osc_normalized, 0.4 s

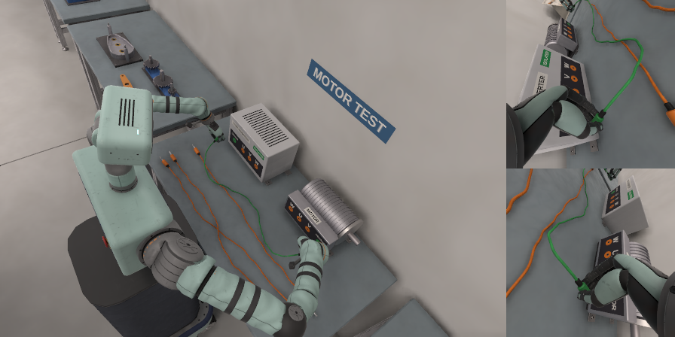R 494 -305 84, 19 -20 -96, 41 91 -10, 9, tips 12 25 105, 18 47 106, 4 48 105. L 492 353 84, 20 18 -96, -42 90 9, 10, tips 12 -26 104, 17 -48 105, 4 -48 105. Base. Camera -57 -539 1208, 42 46 -78, 83 -55 12

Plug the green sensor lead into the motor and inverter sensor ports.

[0.115, 0.041, -0.060, -0.040, 0.011, 0.428, 1.00, 0.000, 0.013, 0.000, 0.000, -0.006, 0.000, 0.000, 0.000, 0.000, 0.090, -0.163, -0.059, 0.053, 0.039, -0.410, 1.00, 0.000, 0.000, 0.000, 0.000, 0.000, 0.000, 0.000, 0.000, 0.000, 0.000, 0.000, 0.000]
